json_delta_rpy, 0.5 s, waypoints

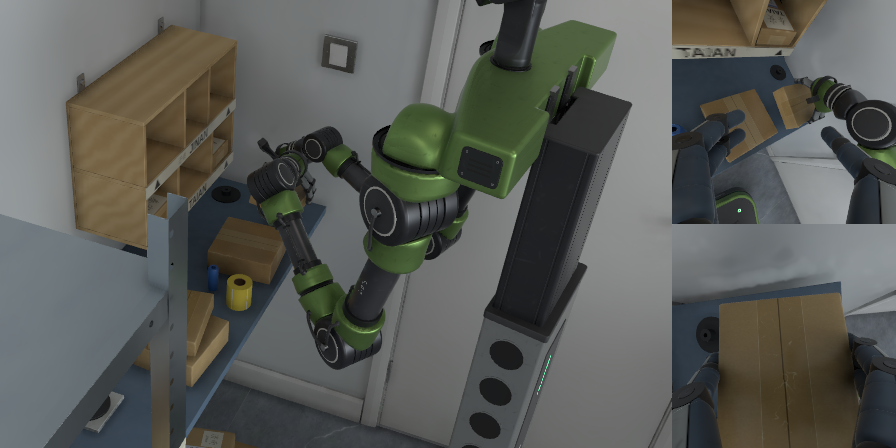R 625 -341 99, 23 -29 -93, -96 -21 -17, 126, tips 0 -75 144, 12 67 146, -12 70 146. L 529 -125 276, 53 -54 -66, -33 -84 42, 83, tips 0 50 145, 12 -50 147, -12 -50 147. Base. Camera -300 1294 1320, 35 -74 -57, -86 -49 11

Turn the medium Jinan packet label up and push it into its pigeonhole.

{"right": {"position": {"x": -17.6, "y": 80.8, "z": 60.1}, "rotation": {"roll": 30.3, "pitch": -15.8, "yaw": 1.1}, "grip": 0.89, "thumb": {"thumb_x": 0.0, "thumb_y": 36.0, "thumb_z": 8.0}, "index": {"index_x": 0.0, "index_y": -40.0, "index_z": 1.0}, "middle": {"middle_x": 0.0, "middle_y": -25.0, "middle_z": 5.4}}, "left": {"position": {"x": -3.9, "y": -4.0, "z": 5.1}, "rotation": {"roll": -1.4, "pitch": 0.5, "yaw": -0.1}, "thumb": {"thumb_x": 0.0, "thumb_y": 0.2, "thumb_z": 0.0}, "index": {"index_x": 0.0, "index_y": -0.1, "index_z": 0.1}, "middle": {"middle_x": 0.0, "middle_y": -0.2, "middle_z": 0.1}}, "base": {"forward": 0.1, "left": 0.0, "turn_left": 0.0}}
